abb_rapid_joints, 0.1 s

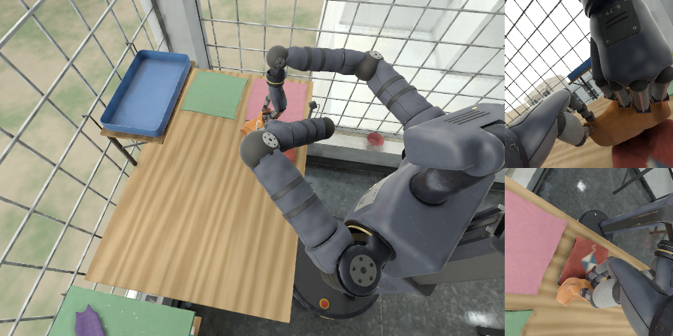R joints 90 25 -80 75 103 -96 -146, 590 -79 159, 44 37 -82, -85 -13 -51, 3, tips 19 41 124, 22 60 126, 4 58 125, -13 55 122, -27 54 110. L joints 109 -5 -117 104 58 -115 142, 520 19 159, 46 32 -83, -65 -51 -56, 2, tips 8 -34 123, 21 -49 125, 10 -53 129, -13 -47 122, -28 -49 109. Torso joints 620. Base. Camera 172 412 934, 33 -32 -89, -72 -69 -2
T_ROB_R: MoveAbsJ [90.1,24.9,-79.8,75.4,102.7,-95.8,-146.3], vmax, fine, tool0;
T_ROB_R: g_MoveTo 3.3;
T_ROB_R: Set_thumb [19.3,40.8,124.0];
T_ROB_R: Set_index [21.7,60.0,125.8];
T_ROB_R: Set_middle [4.1,58.2,125.3];
T_ROB_R: Set_ring [-12.7,54.6,122.1];
T_ROB_R: Set_little [-27.3,54.4,109.5];
T_ROB_L: MoveAbsJ [109.0,-4.5,-116.9,104.3,58.3,-115.4,141.6], vmax, fine, tool0;
T_ROB_L: g_MoveTo 2.5;
T_ROB_L: Set_thumb [7.6,-33.6,123.0];
T_ROB_L: Set_index [21.4,-48.9,125.2];
T_ROB_L: Set_middle [9.6,-53.2,128.5];
T_ROB_L: Set_ring [-12.6,-47.0,121.8];
T_ROB_L: Set_little [-27.5,-49.1,109.1];
Set_torso [619.7];
Set_base [0.0,0.0,0.0];

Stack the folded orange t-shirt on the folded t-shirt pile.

T_ROB_R: MoveAbsJ [89.4,26.3,-80.1,77.7,102.8,-95.8,-145.4], vmax, fine, tool0;
T_ROB_R: g_MoveTo 0.0;
T_ROB_R: Set_thumb [19.1,72.9,106.8];
T_ROB_R: Set_index [20.1,40.0,117.4];
T_ROB_R: Set_middle [4.9,49.2,121.0];
T_ROB_R: Set_ring [-12.1,53.3,121.5];
T_ROB_R: Set_little [-27.8,54.2,109.6];
T_ROB_L: MoveAbsJ [108.5,-5.6,-116.8,104.5,59.8,-115.4,143.1], vmax, fine, tool0;
T_ROB_L: g_MoveTo 0.0;
T_ROB_L: Set_thumb [19.1,-65.6,108.8];
T_ROB_L: Set_index [18.5,-28.9,115.5];
T_ROB_L: Set_middle [4.6,-38.0,120.1];
T_ROB_L: Set_ring [-12.6,-46.9,121.8];
T_ROB_L: Set_little [-27.1,-49.9,109.0];
Set_torso [618.8];
